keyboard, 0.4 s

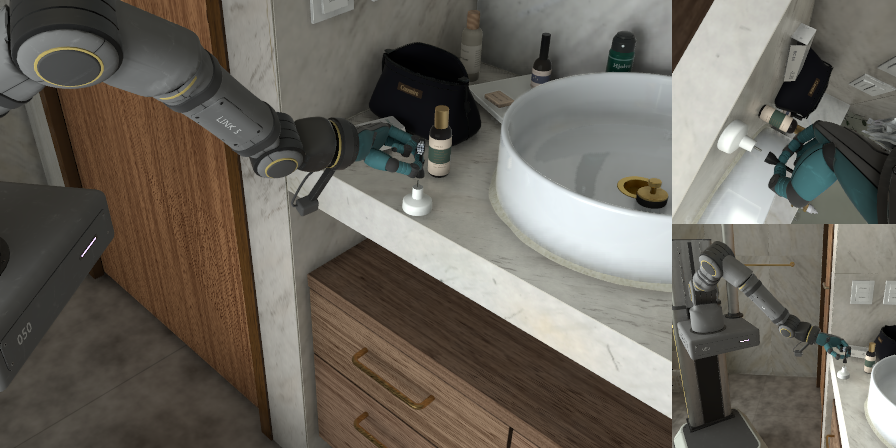R 102 539 883, 91 37 -18, 21 -6 97, 0, tips 15 31 90, 16 44 92, 6 37 55. Camera 1411, -2 58 81, 100 3 0

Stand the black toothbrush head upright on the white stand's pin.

> a2 f2 w3 k2 l1
